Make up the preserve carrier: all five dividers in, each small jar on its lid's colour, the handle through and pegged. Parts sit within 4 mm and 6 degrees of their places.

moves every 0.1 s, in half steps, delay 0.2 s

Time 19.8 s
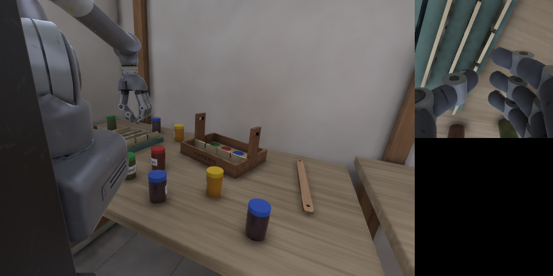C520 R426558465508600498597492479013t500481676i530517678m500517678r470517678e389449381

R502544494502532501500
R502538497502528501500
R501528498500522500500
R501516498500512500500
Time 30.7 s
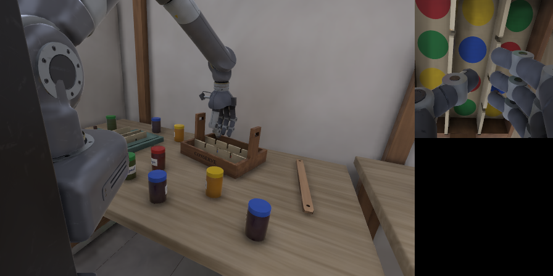C520 R514564455507599510557488581013t500481675i530517678m500518679r470517678e452443392

R399490464499466502500e458456455
R397496463499464502500
R397498463497464501500
R397500468497466501500
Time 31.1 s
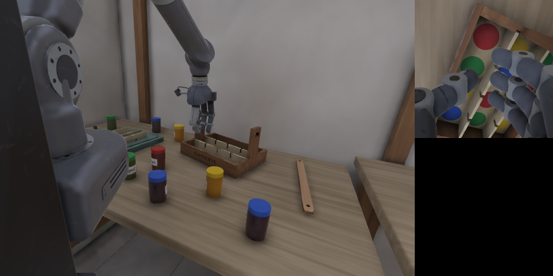C520 R492560447504599511533488594013t500481676i530517678m500518679r470517678e442431380

R395502474497466501500
R393502480499466502500
R393500487499466502500
R394500497497464501500
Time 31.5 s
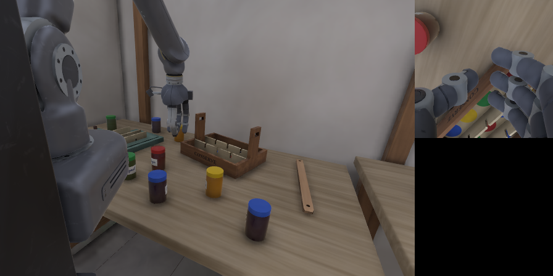C520 R468561440501599511507489599013t500481676i530517678m500518679r470517678e436424371

R394500509497464501500
R392502517499466502500
R394502526500466500500
R397500535500466500500
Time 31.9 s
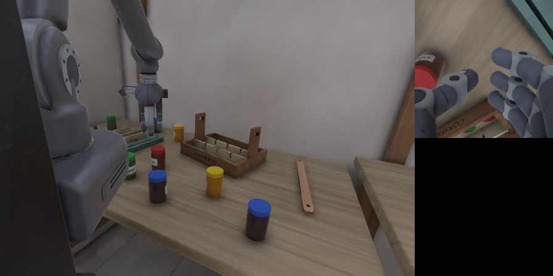C520 R445561441498600509480490598013t500481676i530517678m500518679r470517678e430422366

R401500545499466502500
R405502550499466502500
R407504554500464500500e466530533
R406504555500464500500e464534536
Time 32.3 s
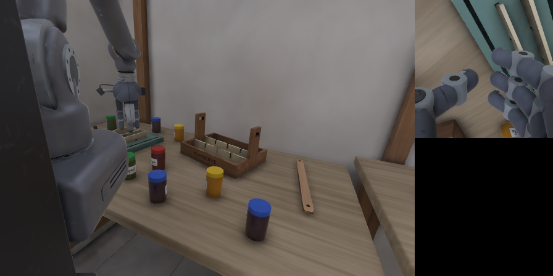C520 R422561449496600508455491589013t500481676i530517678m500518679r470517678e423425370

R407508554500466500500e467536538
R409512555502466501500e471542541
R413520552502466501500e472548542
R415528549501468503500e473554544
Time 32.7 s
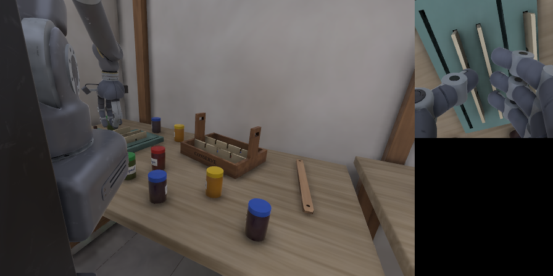C520 R401562461495600506433492574013t500481676i530517678m500518679r470517678e415432378

R437534537502474501500
R467536521502480501500
R487526508502488501500
hold
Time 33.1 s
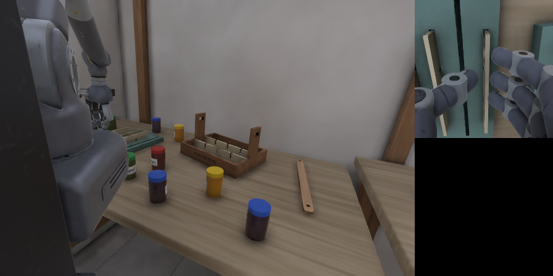C520 R385569471494600504418492557013t500481676i530517678m500518679r470517678e409443387

hold
hold
hold
hold
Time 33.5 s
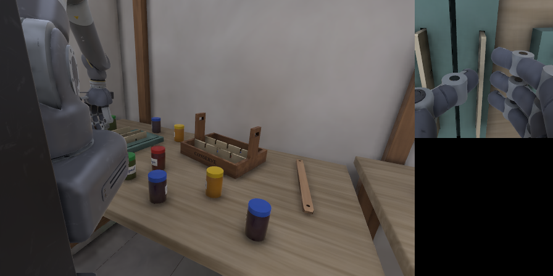C520 R384571471493600505416492554013t500481676i530517678m500518679r470517678e409446389

R502516501
R503530499
R502528501
R500518500500502500500
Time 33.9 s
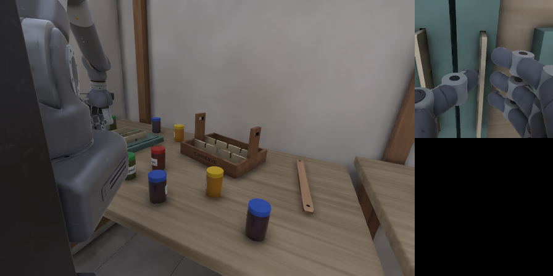C520 R384574471493600505416492554013t500481676i530517678m500518679r470517678e409447390

hold
hold
R502500501
hold
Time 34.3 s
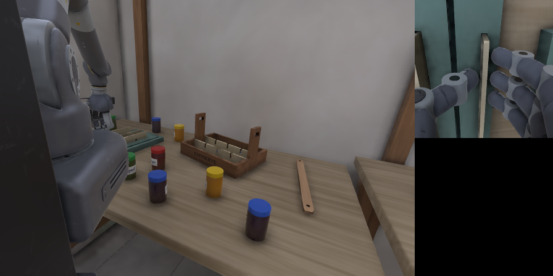C520 R384577471493600505417492555013t500481676i530517678m500518679r470517678e408449391

R500500500t500503501i500495500m500495500r500496500
R500500500500498500500t500504501i500494500m500494500r500495500
R500502500t500505500m500494500r500495500
Rt500506500i500494500m500494500r500495500
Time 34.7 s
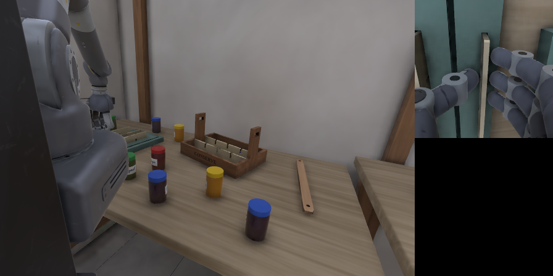C520 R384577471493600505417492554011t500482676i530515678m500516679r470516678e408449391

Rt500506500i500494500m500494500r500495500
Rt500501500i500499500m500498500r500494500
Rt500509496i500495497m500494497r500496498
Rt500518491i500490495m500490495r500492496
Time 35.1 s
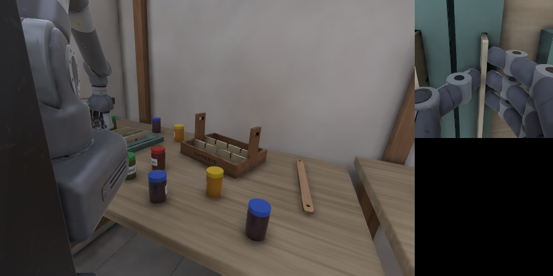C520 R384577471493600505416492554002t500485677i530511679m500511679r470511679e408449392

R500498500t500526486i500486494m500486494r500488494
R500482500i500487494m500487494
R502464497i500486494m500486494
R510442485500502500500r500487494
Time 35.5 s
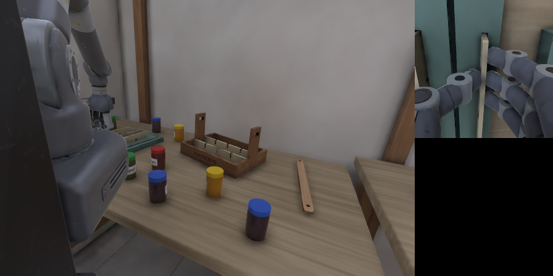C520 R384577471493600504416492554000t500487676i530510678m500510678r470510678e408449392

R519430472
R533438447497502501500
R547458426497504501500
R556478415
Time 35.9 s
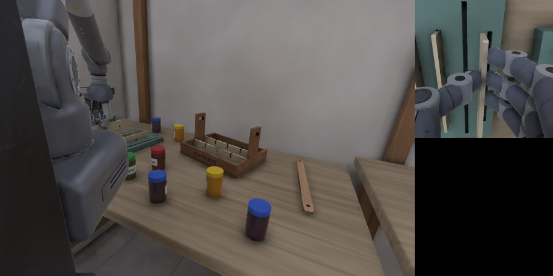C520 R387564467493600505417491555000t500487676i530510678m500510678r470510678e411441386

R561490411498504499500
R565494413498504499500
R569494418497504501500
R575494423497504501500
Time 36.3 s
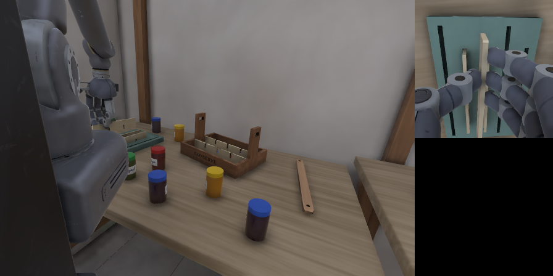C520 R400560448493600505419491557000t500487676i530510678m500510678r470510678e418428373

R581496429498504499500
R587494438498504499500
R592494448497504501500
R599494460497504501500
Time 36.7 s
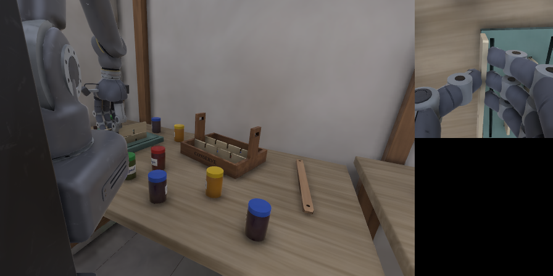C520 R417559431492600505420491560000t500487676i530510678m500510678r470510678e427419361

R601494474
R604494488498504499500e524496497
R605494500
R604494516498504499500
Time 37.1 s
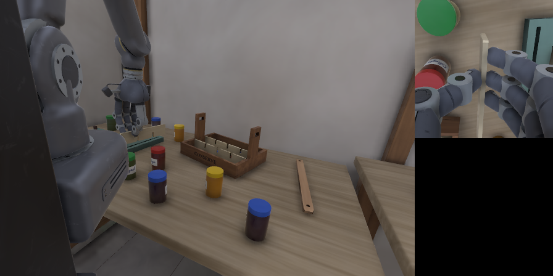C520 R439557423492600504422491562000t500487676i530510678m500510678r470510678e435416354

R604494528498504499500
R600494537498504499500
R597494545
R594494553500504500500
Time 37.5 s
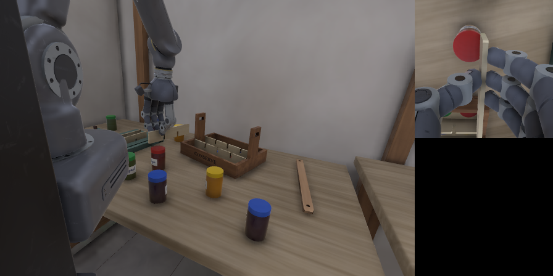C520 R462556427492600503424491564000t500487676i530510678m500510678r470510678e441417358

R590496560500504500500
R587498565500504500500
R582504564
R574520559501504498500
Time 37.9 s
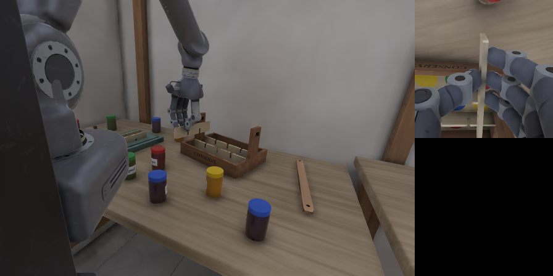C520 R483555439491600503426492566000t500487676i530510678m500510678r470510678e449423369

R562534548501504498500
R538540530e518538538
R516536513
R502520504
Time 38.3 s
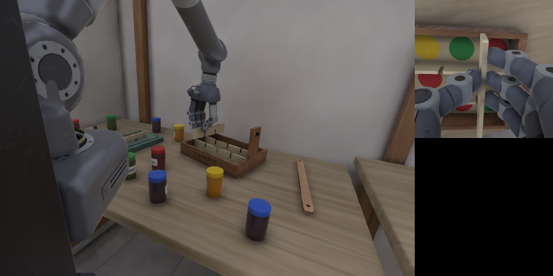C520 R498560451491600502427492568000t500487676i530510678m500510678r470510678e458434381

R499506502
hold
hold
R498500499500502500500
